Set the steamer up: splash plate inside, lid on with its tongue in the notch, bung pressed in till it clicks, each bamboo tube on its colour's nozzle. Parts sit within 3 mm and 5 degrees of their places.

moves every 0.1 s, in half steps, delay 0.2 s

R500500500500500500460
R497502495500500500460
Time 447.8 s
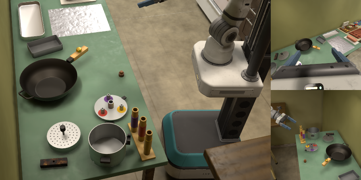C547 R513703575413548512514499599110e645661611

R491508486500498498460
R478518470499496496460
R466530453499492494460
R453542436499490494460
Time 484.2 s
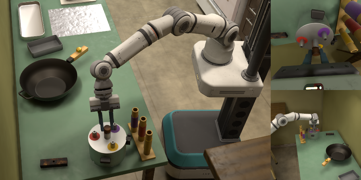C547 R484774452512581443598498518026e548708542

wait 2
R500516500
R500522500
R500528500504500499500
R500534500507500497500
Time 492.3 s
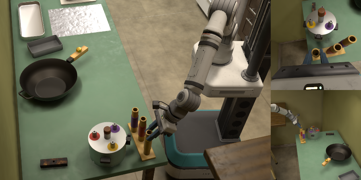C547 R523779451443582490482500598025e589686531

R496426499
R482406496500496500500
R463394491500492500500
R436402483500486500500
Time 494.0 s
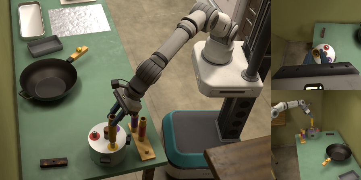C547 R488746441448582476457500590025e572695532

R502516499
R500522498
R500526500
R501530502
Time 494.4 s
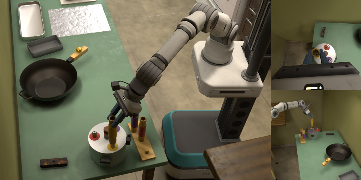C547 R489749441448582476457500590025e572695531

R500532500
R500528500
R500520500
hold
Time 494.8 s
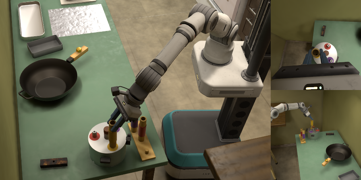C547 R489755441448582476457500590025e572696531

R502504500
R500504500502500500500
hold
hold
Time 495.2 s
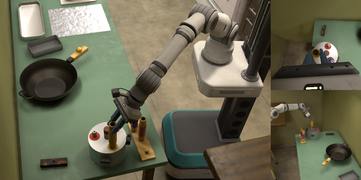C547 R489756441448582476457499590025e572696531

R500500500500500500500
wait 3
R500500500500500500519
hold
hold
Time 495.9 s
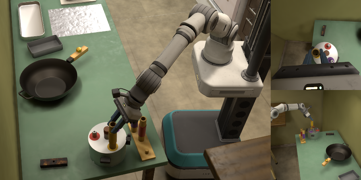C547 R489756441448582476457499590029e572695531

hold
R500498500
R500492500
R500482500
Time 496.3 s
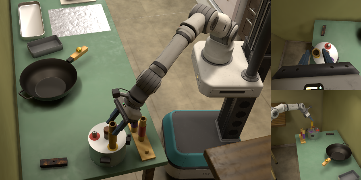C547 R489756441448582476457499590044e572695531

R500464502
R501446502
R508448508
R517466514
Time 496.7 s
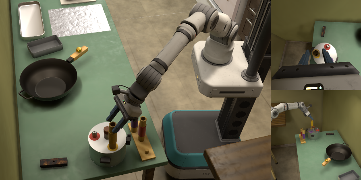C547 R489749441447582476457499590044e572694532

R532494528
R548518542
R559540555
R566556559
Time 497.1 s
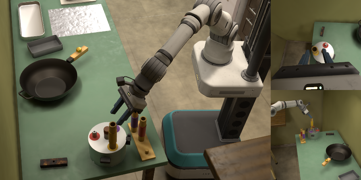C547 R495747447447581475457499590044e578686537

R568566561500502498500
R568570559
R562566553
R551558545
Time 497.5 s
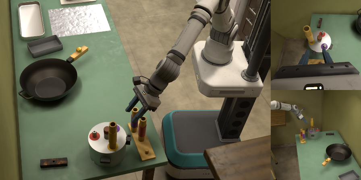C547 R509760459447581475458500591044e586676546

R534540532
R522526520
R510512511
R503506503
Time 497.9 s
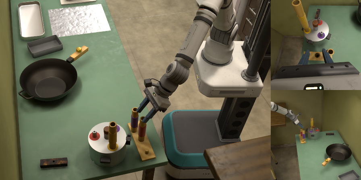C547 R517769467448582476458500591044e589673549

hold
R500500500
hold
hold
R500508500
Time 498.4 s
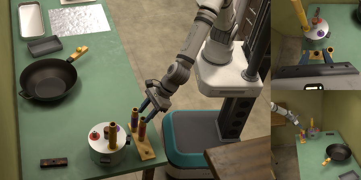C547 R518770467448582476458500591044e589673549

R500518500
R500534502
R500540502
R500534500
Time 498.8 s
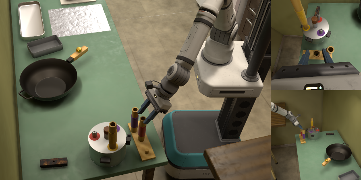C547 R518774467448582476458500591044e588674547

R500524500
hold
hold
R500500500
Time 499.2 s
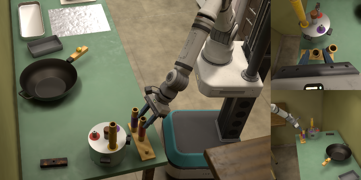C547 R518779467448582476458500591044e587676545

R500500500500500500460
R500500500500500500460
R500498500500500500460
R500498500500498500465
R500500500
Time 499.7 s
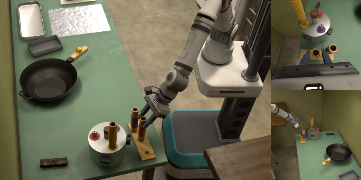C547 R518779467448582476458500591030e587676545

hold
hold
hold
R502488500
R502474500
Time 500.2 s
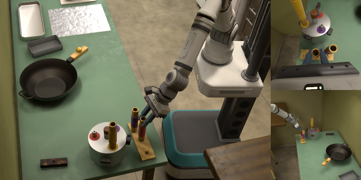C547 R518779467448582476457500590026e587676545

R500452500
R498434500
R490412498
R479396493
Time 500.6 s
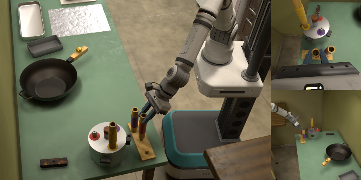C547 R518770467448582475457500590026e589673549

R461396489
R441404482
R420420475
R404436470
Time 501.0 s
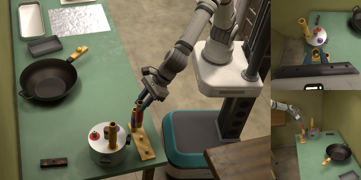C547 R510748465448582476457500590026e589671553

R395456467
R391472466
R395488467
R404500470
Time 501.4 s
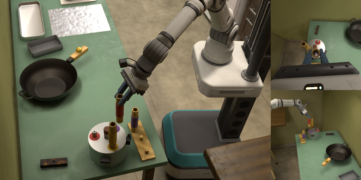C547 R488738458449582476457499590026e576681545

R423518476
R446534483
R471534491
R489526495
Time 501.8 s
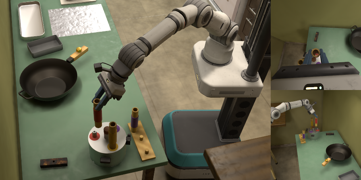C547 R472742453448582476457499590026e564696537

R498512500
R502504500
hold
hold
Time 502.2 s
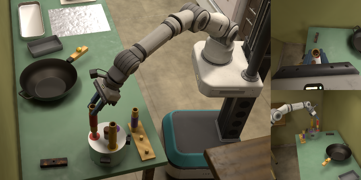C547 R470746453448582476457499590026e563698536

hold
R500506500
R501516502
R501524502
R500524502
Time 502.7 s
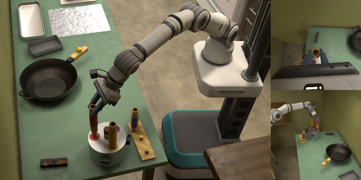C547 R470747453448582476457500590026e563698536

R500530500
R500534500
R500528500
R502518500
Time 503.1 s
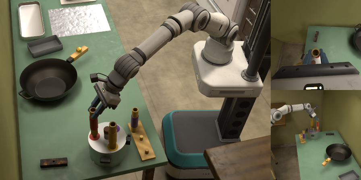C547 R470753453448582476457499590026e563698536

R502510500
hold
hold
R500500500500500500500
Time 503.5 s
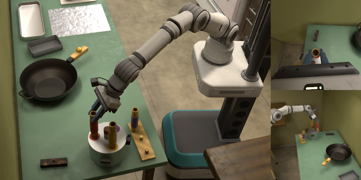C547 R470756453447581476457499590026e563698536

hold
hold
hold
R500500500500500500519
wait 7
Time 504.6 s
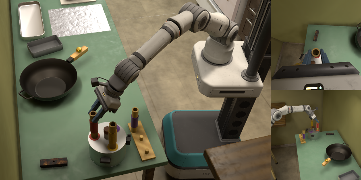C547 R470756453447581475457499590038e563698536

hold
R500492500500500498500
R500480500
R500464500
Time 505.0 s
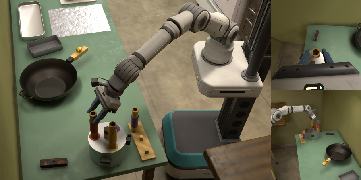C547 R470755453448582476457499590045e563698536

R502452500
R513458507500502500500
R527478517500504500500
R545504529500504500500
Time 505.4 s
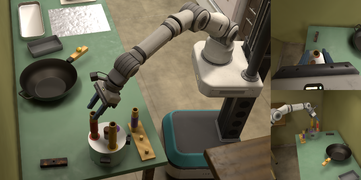C547 R471747453448582476457500590045e564696537

R562524541500506500500
R576540553500508500500
R587548557500508500500
R591556560500508500500
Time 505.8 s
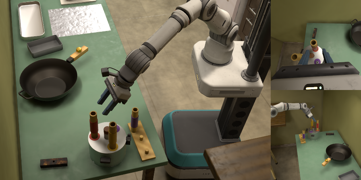C547 R483751461447582478462500592045e573684544

R591562560500508500500
R582560554500508498500
R569552547502508499500
R550538534
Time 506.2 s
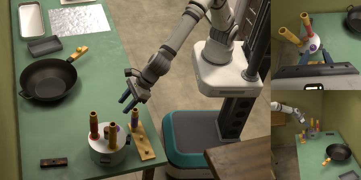C547 R502764474445581480467500594045e584674551

R532524520500504498500
R516510510
R505504503
hold
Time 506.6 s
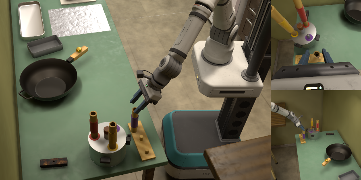C547 R510769479445582482470500595045e587671553

hold
hold
R500508502
R500520502
R498534500
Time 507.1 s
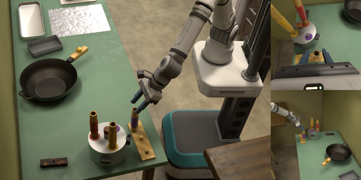C547 R510770479446582483470500595045e587672553

R498542500
R500536500
R500524500
R500510500
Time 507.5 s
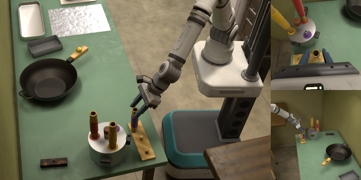C547 R510778479446582483470500595045e585674550

hold
hold
R502500500500500502460
R502500500500500502460
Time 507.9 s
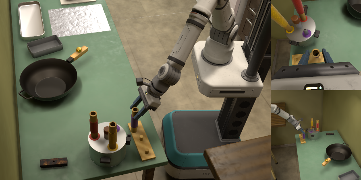C547 R510779479446582483470500595045e584675549

R500500500500500500460
hold
hold
hold
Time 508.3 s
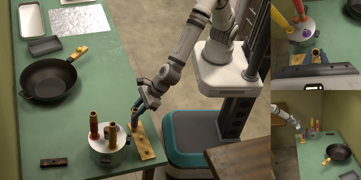C547 R510779479445582482470500595026e584675549

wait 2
R500488500
R500474500
R500450500
R497430497
R484412488
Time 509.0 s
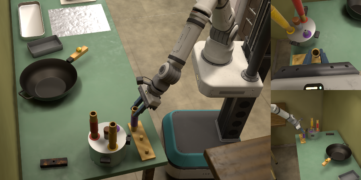C547 R510776479445582483470500595026e586673551

R469404474
R453404462
R443408456
R439424453
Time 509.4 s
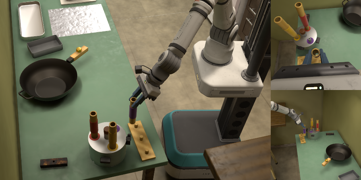C547 R505757475445582483470500595026e586671554

R443442456
R455474465
R469498476
R483516486
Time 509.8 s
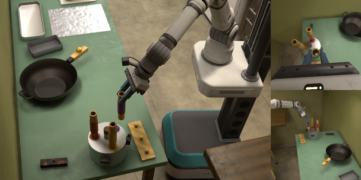C547 R493742466445582483470500595026e580677548

R491520494
R498514500
R500506500
hold
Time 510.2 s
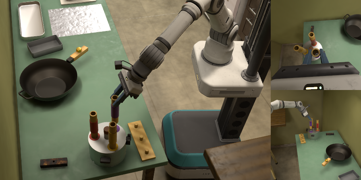C547 R489745463445582483470500595026e578680545

hold
hold
hold
R500508500
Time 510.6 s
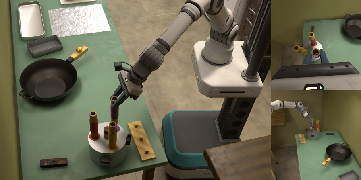C547 R489746463445582483470500595026e578680545

R500516498
R500522498
R502524500
R502530500
R500534500
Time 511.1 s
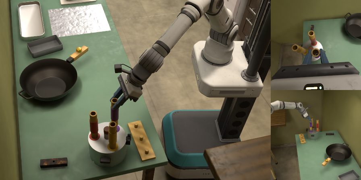C547 R490749463445582483470500595026e577681544

R500530500
R500518500
R500508500
hold
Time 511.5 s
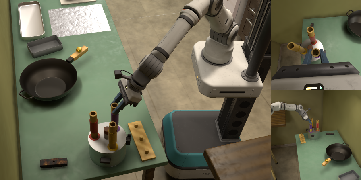C547 R490756463445582483470500595026e576682543

hold
R500500500
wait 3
R500500500500500500519
hold
hold
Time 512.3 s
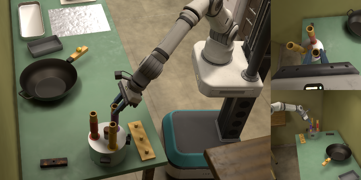C547 R490756463445582483470500595026e576682543

hold
hold
hold
R500496500
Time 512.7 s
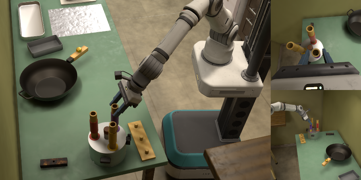C547 R490756463445582483470500595045e576682543

R500486500
R500468500
R502444500
R511430505
R528434511
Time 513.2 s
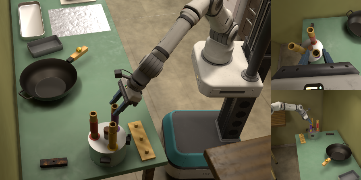C547 R490752463445582483470500595045e577681544

R548446515
R565458519
R567470520
R549482518
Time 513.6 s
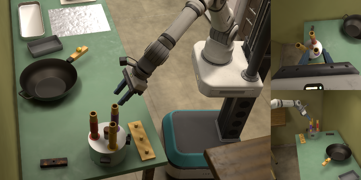C547 R497739465445582482470500595045e585674550

R528490511
hold
hold
R500500498
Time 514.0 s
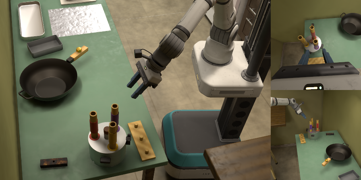C547 R506735468445582482470500595045e589670554

hold
hold
hold
hold
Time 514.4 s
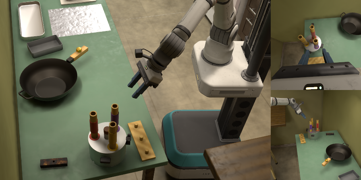C547 R506735468445582483470500595045e589670554

hold
hold
hold
hold
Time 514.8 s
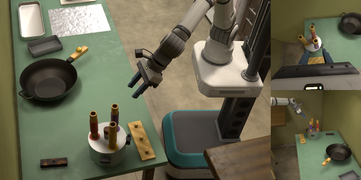C547 R506735468445582482470500595045e589670554

hold
hold
hold
hold
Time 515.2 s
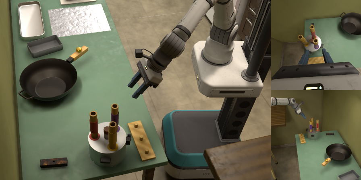C547 R506735468445582482470500595045e589670554

done
